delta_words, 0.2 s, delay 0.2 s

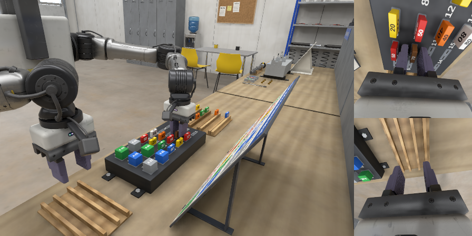R -201 274 357, 0 100 0, -55 0 -84, 40. L 17 343 662, 0 100 0, -84 0 54, 22. Base. Camera 409, 1 41 91, 100 -3 0

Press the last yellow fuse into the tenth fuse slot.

R right 0 L right 3 up 19 away 9 B500500500
